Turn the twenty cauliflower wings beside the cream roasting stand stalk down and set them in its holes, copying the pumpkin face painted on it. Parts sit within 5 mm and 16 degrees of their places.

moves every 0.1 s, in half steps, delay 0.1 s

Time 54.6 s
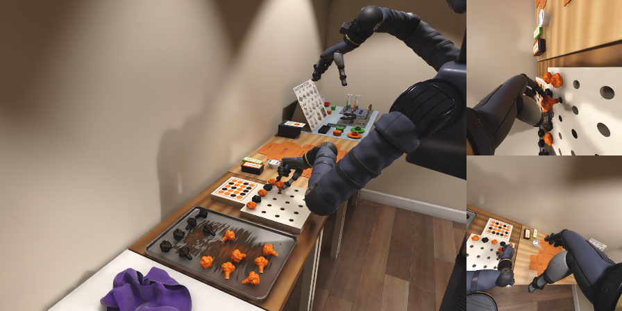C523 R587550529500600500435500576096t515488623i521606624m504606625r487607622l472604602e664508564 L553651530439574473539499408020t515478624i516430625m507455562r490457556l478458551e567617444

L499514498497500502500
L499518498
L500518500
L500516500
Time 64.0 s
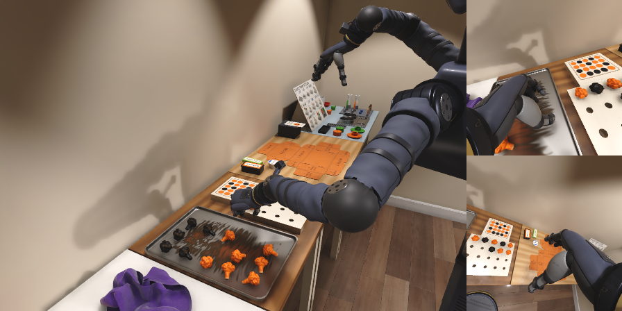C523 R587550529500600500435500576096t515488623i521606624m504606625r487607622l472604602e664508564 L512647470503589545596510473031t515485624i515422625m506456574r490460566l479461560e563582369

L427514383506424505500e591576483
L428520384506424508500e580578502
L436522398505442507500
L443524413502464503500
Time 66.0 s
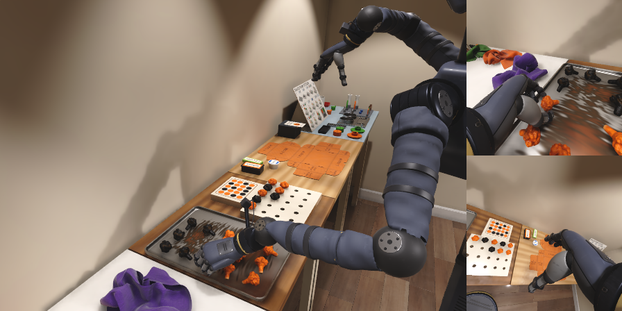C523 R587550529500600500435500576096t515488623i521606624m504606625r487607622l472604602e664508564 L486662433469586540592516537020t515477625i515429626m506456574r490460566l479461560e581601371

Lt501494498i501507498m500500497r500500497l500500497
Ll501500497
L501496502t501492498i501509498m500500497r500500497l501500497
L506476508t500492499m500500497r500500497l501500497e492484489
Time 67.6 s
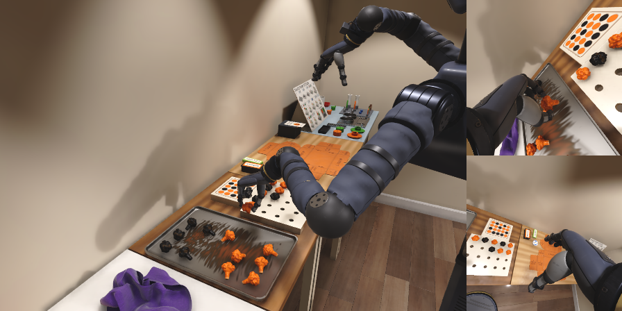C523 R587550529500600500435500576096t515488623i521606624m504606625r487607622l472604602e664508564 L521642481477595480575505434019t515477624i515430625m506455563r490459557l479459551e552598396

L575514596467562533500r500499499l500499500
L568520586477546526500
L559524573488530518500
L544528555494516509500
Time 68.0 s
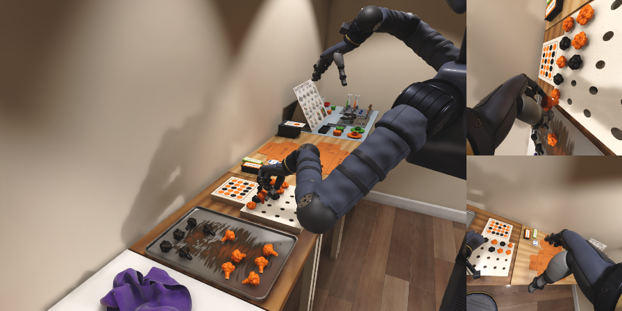C523 R587550529500600500435500576096t515488623i521606624m504606625r487607622l472604602e664508564 L536646503447582476541500409019t515477624i515430625m506455563r490458556l478458551e555608413

L527530535
L512522516
L503514505
L502508499502500499500
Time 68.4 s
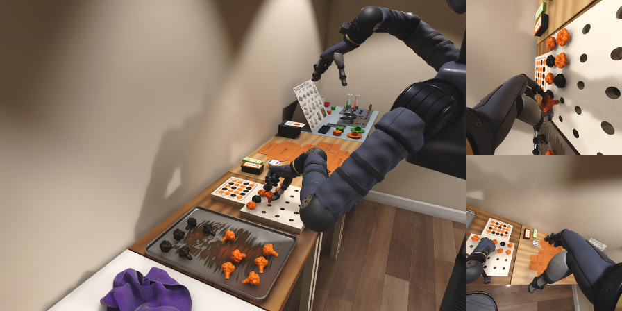C523 R587550529500600500435500576096t515488623i521606624m504606625r487607622l472604602e664508564 L540650508446581476539499408019t515477624i515430625m506455563r490458556l478458551e558612418

hold
hold
hold
L500508500501500502500e497496500
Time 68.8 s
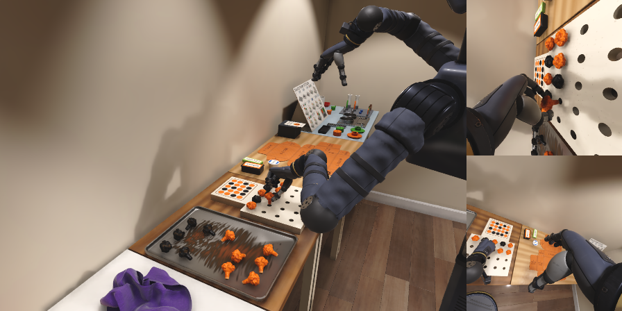C523 R587550529500600500435500576096t515488623i521606624m504606625r487607622l472604602e664508564 L540651508446581477539500408019t515477624i515430625m506455563r490458556l478458551e558612418

L500516500
L500518500
L500518500
L500516500
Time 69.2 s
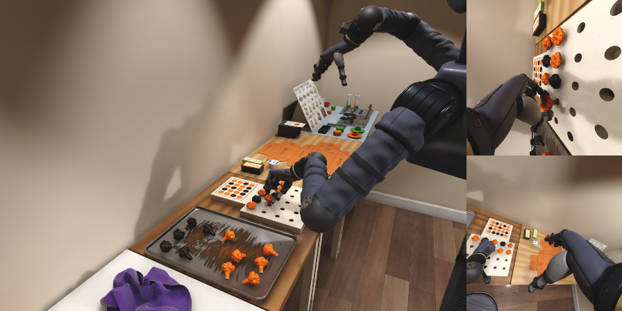C523 R587550529500600500435500576096t515488623i521606624m504606625r487607622l472604602e664508564 L540654508445581477539501408019t515477624i515430625m506455563r490458556l478458551e558612418

L502514499t500494499i501506499
L502510499t500498500i500502500
L500508500t500501500i500499500
Lt500502500i500498500
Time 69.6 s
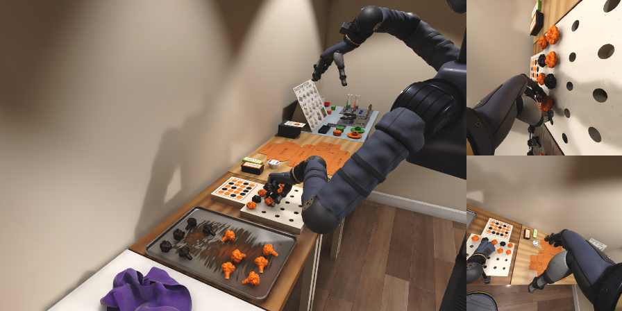C523 R587550529500600500435500576096t515488623i521606624m504606625r487607622l472604602e664508564 L540657508445581477539501408021t515478624i515429625m506455563r490458556l478458551e559612417

Lt500503500i500497500
Lt500504500i500496500
Lt500505500i500495500m500501505r500500503l501502502
Lm500502507r500501504l500501503
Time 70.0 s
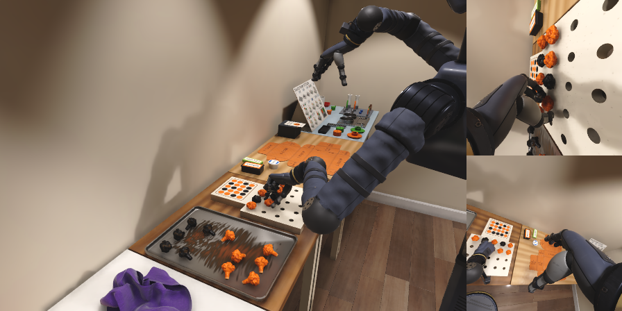C523 R587550529500600500435500576096t515488623i521606624m504606625r487607622l472604602e664508564 L540657508445581477539501408027t515482624i515425625m506455564r490458557l478458551e559612417

Li500497500m500502508r500502507l501502506
L499488496m500500506r500500504l500501504
L498468490500498500500m500499504r500500504
L494452470502490499500r500500502l500500502
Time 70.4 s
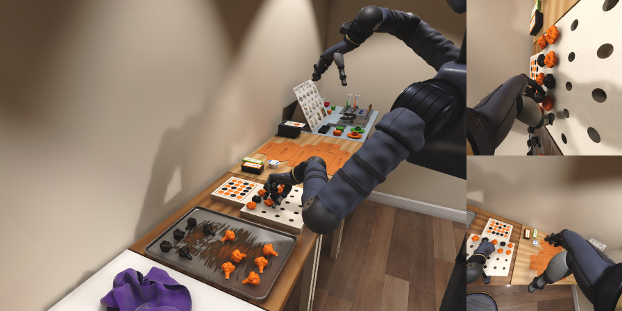C523 R587550529500600500435500576096t515488623i521606624m504606625r487607622l472604602e664508564 L540656507445581477539500408030t515484624i515422625m506457572r490459563l478460557e558612417

L488444445502476496500r500500502
L483450417503462493500m500500501r500500502
L477462398504450492500l501500501
L474478386505444494500r500501501e500480441
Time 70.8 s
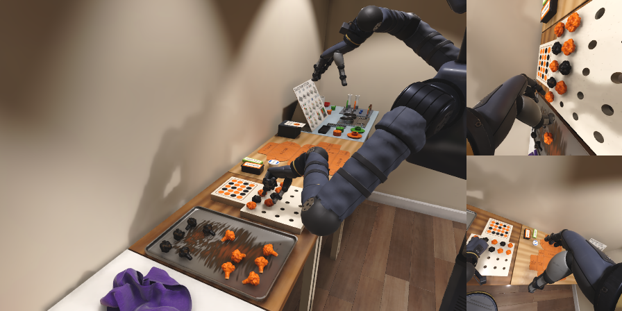C523 R587550529500600500435500576096t515488623i521606624m504606625r487607622l472604602e664508564 L537645493454583468558501418030t515484624i515422625m506456574r490459565l478460558e557609408

L473490382505442494500r500501501l500500501e501476436
L472498380505442494500e505472431
L472506380507442493500
L472514380508444494500
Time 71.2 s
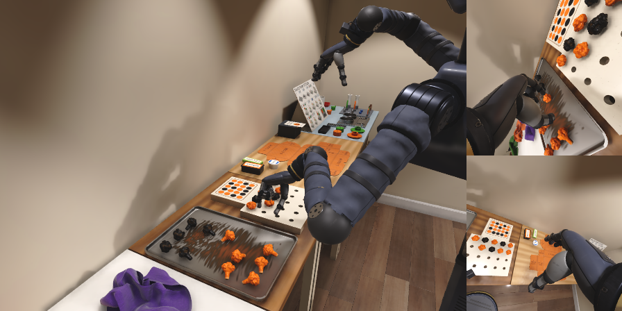C523 R587550529500600500435500576096t515488623i521606624m504606625r487607622l472604602e664508564 L532643464477588457589500454030t515484624i515422625m506456574r490460566l478461559e558602392

L473520382508444497500
L476524392506452498500
L480530406504470499500
L486532429502486499500
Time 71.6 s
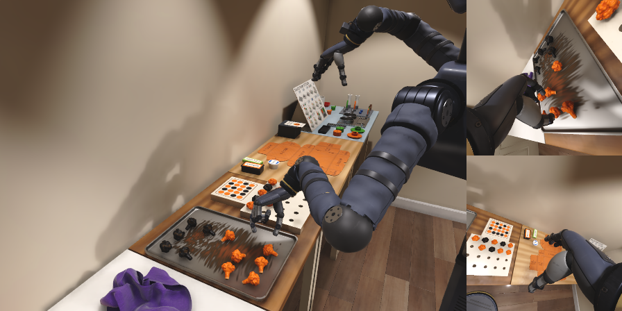C523 R587550529500600500435500576096t515488623i521606624m504606625r487607622l472604602e664508564 L528648443493590457599500484030t515484624i515422625m506456574r490460566l478461559e562593378

L491530453
L494524475498498501500
L498516490
L500510497
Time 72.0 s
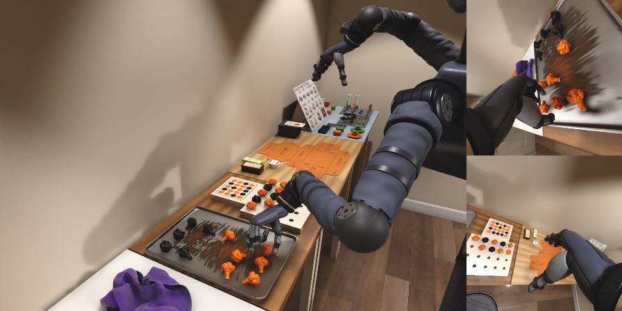C523 R587550529500600500435500576096t515488623i521606624m504606625r487607622l472604602e664508564 L526654434495590457599500488030t515484624i515422625m506456574r490460566l478460559e564590373

hold
hold
hold
L498516501
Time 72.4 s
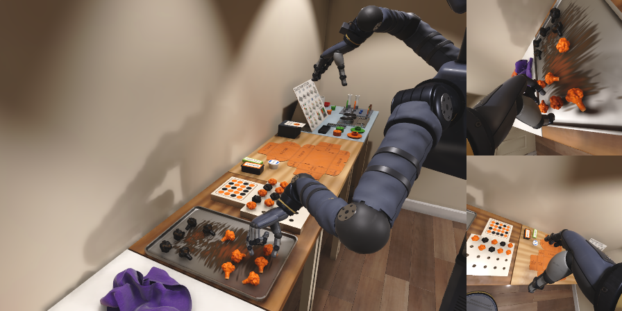C523 R587550529500600500435500576096t515488623i521606624m504606625r487607622l472604602e664508564 L526655434494590457599500488030t515484624i515422625m506456574r490460566l478461559e564590373

L498530501e503514508
L500534503500498500500e503516508
L501528502t500496500i500504500e506514505
L500520500t500488500i500512500e507510503
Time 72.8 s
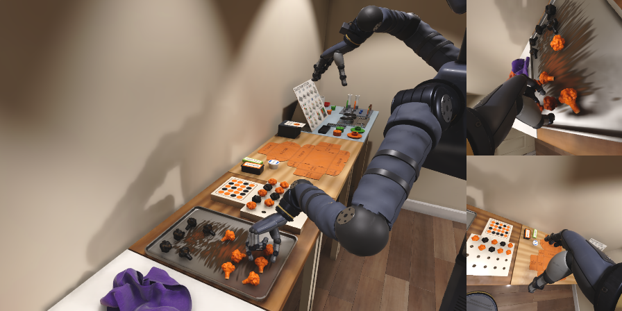C523 R587550529500600500435500576096t515488623i521606624m504606625r487607622l472604602e664508564 L526662434495590457599500489028t515483624i515424625m506456574r490460566l478461559e565593375

L500510500t500488500
Lt500499500i500501500
Lt501496499i501504499m500500498r500500498l501500499
Lt501493498i501507498m500500497r500500497l501500497
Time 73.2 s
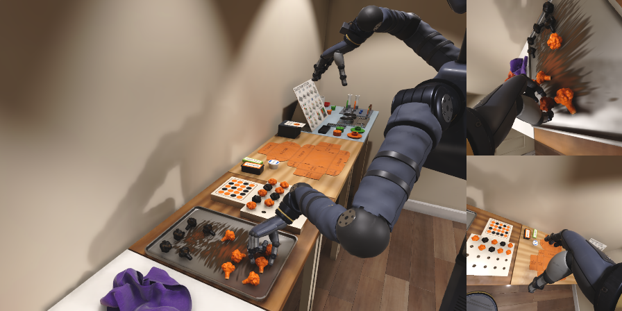C523 R588550529500600500435500576096t515488623i521606624m504606625r487607622l472604602e664508564 L526662434495590457599500489021t515478625i515428625m506456574r490460566l478461559e565594375

Lm500500497
L500496500t501492498i501509498m500500497r500500497
L501476504502500499500m500500497r500500497l500500498
L502454513507498500500m500500497l501500498
